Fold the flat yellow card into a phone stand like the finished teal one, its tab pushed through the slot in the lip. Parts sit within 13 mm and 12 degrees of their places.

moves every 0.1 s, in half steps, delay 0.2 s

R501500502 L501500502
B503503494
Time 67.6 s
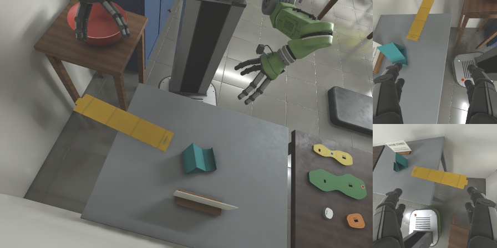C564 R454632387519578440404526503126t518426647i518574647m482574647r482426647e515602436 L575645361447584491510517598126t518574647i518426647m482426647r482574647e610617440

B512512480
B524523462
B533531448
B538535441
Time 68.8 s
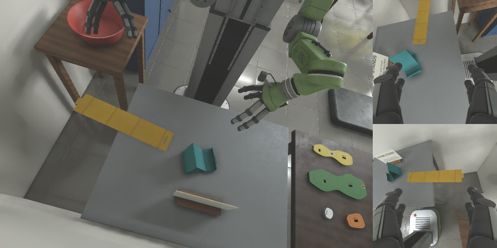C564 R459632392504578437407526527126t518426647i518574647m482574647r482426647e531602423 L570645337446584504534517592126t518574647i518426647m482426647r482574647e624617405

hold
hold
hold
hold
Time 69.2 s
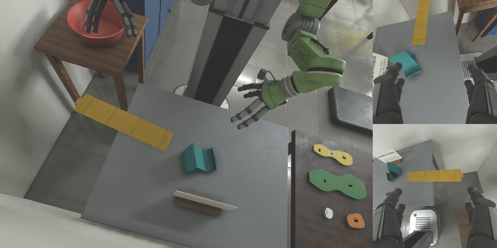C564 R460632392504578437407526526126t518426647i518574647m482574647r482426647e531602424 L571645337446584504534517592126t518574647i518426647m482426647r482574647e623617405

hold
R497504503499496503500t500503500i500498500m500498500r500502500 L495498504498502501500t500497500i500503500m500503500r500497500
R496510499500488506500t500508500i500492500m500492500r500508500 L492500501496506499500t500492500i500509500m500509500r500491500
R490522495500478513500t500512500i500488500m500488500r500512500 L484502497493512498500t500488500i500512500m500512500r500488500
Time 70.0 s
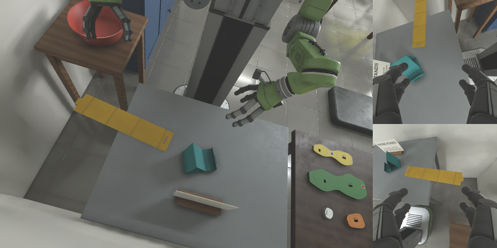C564 R457638391508578438402517508106t518439647i518561647m482561647r482439647e527606424 L566645336447585504543522587106t518561647i518439647m482439647r482561647e623617402

R470538491496454527500t500505500i500489500m500489500r500511500 L461502496485522499500t500495500i500511500m500511500r500489500
R470534491494454527500t500507500i500489500m500489500r500511500 L461502496485524499500t500493500i500511500m500511500r500489500
R469530489494454527500t500508500i500489500m500489500r500511500 L461502496485524499500t500492500i500511500m500511500r500489500
R469526489494454527500t500509500i500496500m500496500r500504500 L463500495485524499500t500491500i500512500m500512500r500488500
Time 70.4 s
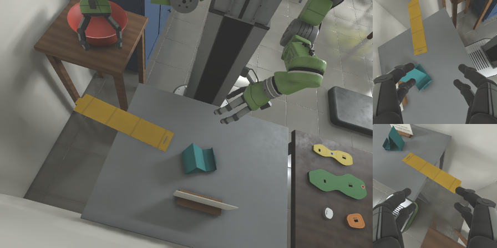C564 R450647388514578439404497474086t518446647i518548647m482548647r482452647e518612424 L557646335450586504558530576086t518554647i518452647m482452647r482548647e621618398

R467524490494454527500t500509500i500495500m500495500r500505500 L461500496487524498500t500491500i500512500m500512500r500488500
R467522490492454526500t500509500 L461502496487524500500t500491500i500505500m500505500r500495500
R469518487490454526500t500499499i500495499m500495499r500505499 L461502496485522500500t500492500i500505500m500505500r500495500
R470514485490454526500t500508499i500482497m500482497r500518497 L461502498485522499500t500489500
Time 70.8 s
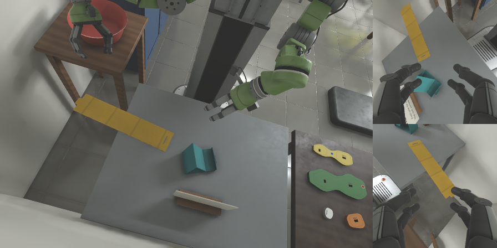C564 R443653386521578441421478443068t518457647i518540647m482540647r482460647e507615424 L548646334452588504571536560061t518543647i518466647m482466647r482534647e618619392

R470512485490456526500t500501500i500499500m500499500r500501500 L463500497485524499500t500495499i500511498m500511498r500489498
R472510484489456525500t500511499i500491499m500491499r500509499 L463500495485524499500t500499500i500501500m500501500r500499500
R472508486489454525500t500500501i500509501m500509501r500491501 L463500495485524499500t500498500i500502500m500502500r500498500
R474504483487454525500t500499500 L463502497485522499500t500497500i500496500m500496500r500504500
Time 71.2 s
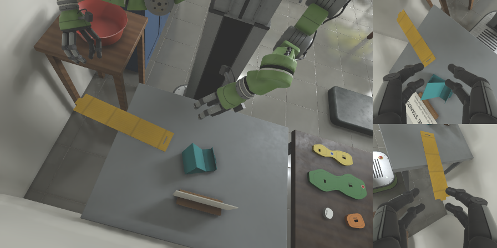C564 R436656382526577442450460423053t518462647i518531646m482531646r482469646e497616423 L539647332453588503581541543045t518533647i518472646m482472646r482528646e613619388

R476502483487454525500 L461502498485522499500i500498500m500498500r500502500
R476500483485456526500 L461500498485524499500i500498500m500498500r500502500
R477498482485456526500i500501500m500501500r500499500 L463500495487524500500
R479496481485454526500 L463502495487524500500
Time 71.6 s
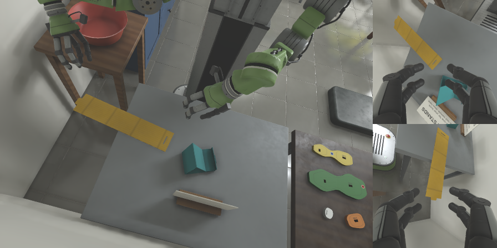C564 R430658378532577445487446417059t518462647i518537647m482537647r482463647e487614420 L530648331455589501587543523045t518531647i518470646m482470646r482530646e608619384

R481494481485454524500 L463500495485522499500
R483494480483456524500 L461500498485522499500
R486492482483456524500 L461502498485524499500
R488490481482456523500 L461500498485524499500
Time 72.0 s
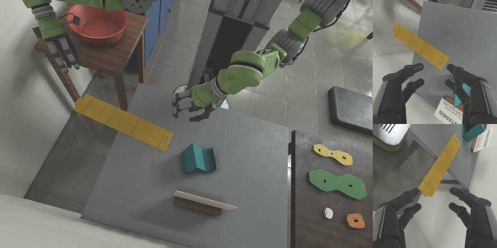C564 R425657374537577448525438426060t518462647i518538647m482538647r482462647e479612418 L521648330457590499590543503045t518531647i518470646m482469646r482530646e602618380

R489490480482456523500 L463500497485524499500
R491492480482456523500 L463500497485522500500
R494490481482456523500 L463500497485522500500
R496490482484460522500 L467500496487520500500
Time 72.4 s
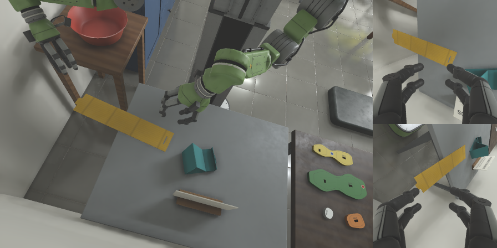C564 R422656369541577451557436449060t518462647i518538647m482538647r482462647e473609415 L512649329458591498589541482046t518531647i518469646m482469646r482530646e596617378

R500492485485466519500 L472500497489518499500
R501494491489476512500 L481500500491514499500
R503494497494486506500e492492496 L490498501494508500500e486504496
R504496499497494503500
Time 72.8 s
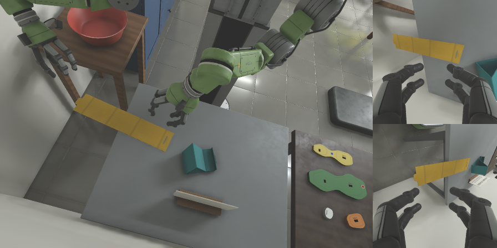C564 R420655366543577454577441475060t518462647i518538647m482538647r482462647e469607412 L505650328458591496586538466046t518531647i518469646m482469646r482530646e591615376

R504498501499498503500
hold
hold
hold
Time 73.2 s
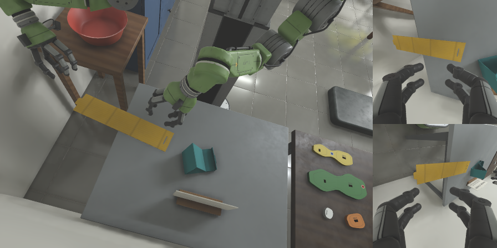C564 R421655365544577454580443480060t518462647i518538647m482538647r482462647e469606411 L504649328458591495585538463046t518531647i518469646m482469646r482530646e590616375

hold
R505496503
R505494503 L505498503
R505494503
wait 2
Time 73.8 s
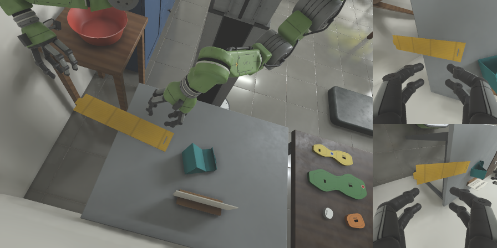C564 R421655365544577454580443480060t518462647i518538647m482538647r482462647e469606411 L504650328458591495585538463046t518531647i518469646m482469646r482530646e590616375

hold
R503502501 L503502501
R503512501e497512499 L503512501e497512497
R503528501e497530499 L503530501e497530497
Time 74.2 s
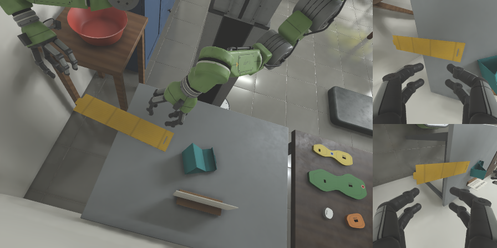C564 R421655365544577454580443480060t518462647i518538647m482538647r482462647e469606411 L504650328458591495585538463046t518531647i518469646m482469646r482530646e590616375

R503542501e497542499 L503544501e497542499
R503550501e497544499 L503552501e498544501
R503546501e497542499 L503546501e497542499
R503542501e497542499 L503542501e497542499
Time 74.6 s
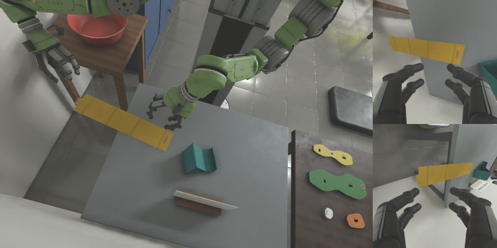C564 R421662365544577454580443480060t518462647i518538647m482538647r482462647e469612411 L504657328458591495585537463046t518531647i518469646m482469646r482530646e590622375

R503536501e497542499 L503538501e497542497
R505530503e498540501 L503530501e495540497
Re498524501 L503514501e494524496
L503502501
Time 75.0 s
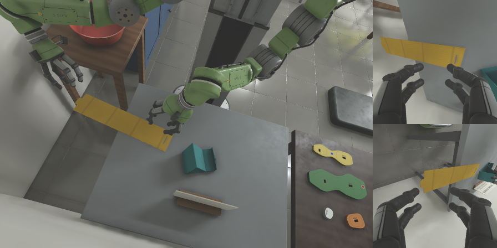C564 R421672365544577454580443480060t518462647i518538647m482538647r482462647e469621411 L504667328458591495585537463046t518531647i518469646m482469646r482530646e590631375

R503496501
hold
hold
L500512500504502499500
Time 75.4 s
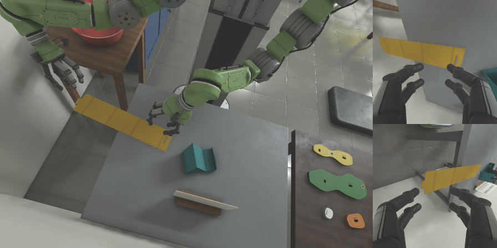C564 R421673365544577454580443480060t518462647i518538647m482538647r482462647e469625411 L504668328458591495585538463046t518531647i518469646m482469646r482530646e590634375

L499528496509504495500
L496550493515506493500
L493568490520508491500
L493570490520508491500
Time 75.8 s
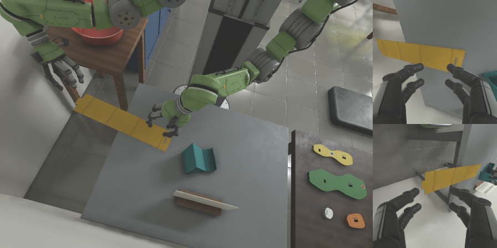C564 R421673365544577454580443480060t518462647i518538647m482538647r482462647e469625411 L504674327461592502585537463046t518531647i518469646m482469646r482530646e588633372

L494560494515506493500
L497542499508504498500
L501526504
L510512511500496500500
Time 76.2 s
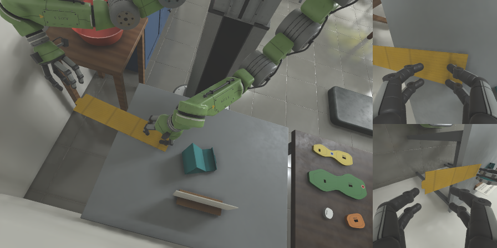C564 R421673365544577454580443480060t518462647i518538647m482538647r482462647e469625411 L502687325466593514586537464046t518531647i518469646m482469646r482530646e583630367

L521508520500490500500
L535508531500484500500t500502501
L545506536500480500500t500504501
L543504536500480500500r500503501
